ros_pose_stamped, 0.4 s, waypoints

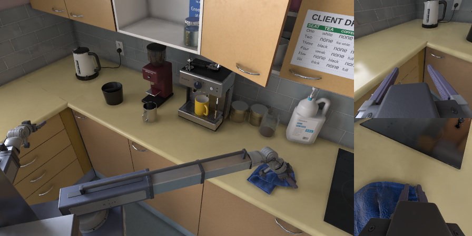R 53 -1101 923, -23 -63 -74, -94 34 0, 20. L 680 170 991, 89 0 -46, 0 -100 0, 80. Camera -498 -420 1906, 75 -15 -65, -20 -98 0
right_pose: {position: {x: 0.0528, y: -1.1005, z: 0.9229}, orientation: {x: 0.536, y: -0.763, z: 0.206, w: 0.296}}
right_gripper: {position: 0.0201}
left_pose: {position: {x: 0.6795, y: 0.1705, z: 0.9911}, orientation: {x: -0.854, y: 0.001, z: -0.521, w: 0.001}}
left_gripper: {position: 0.0800}

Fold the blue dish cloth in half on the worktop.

right_pose: {position: {x: 0.0611, y: -1.1040, z: 0.9222}, orientation: {x: 0.537, y: -0.763, z: 0.206, w: 0.297}}
right_gripper: {position: 0.0004}
left_pose: {position: {x: 0.6794, y: 0.1703, z: 0.9911}, orientation: {x: -0.854, y: 0.001, z: -0.521, w: 0.001}}
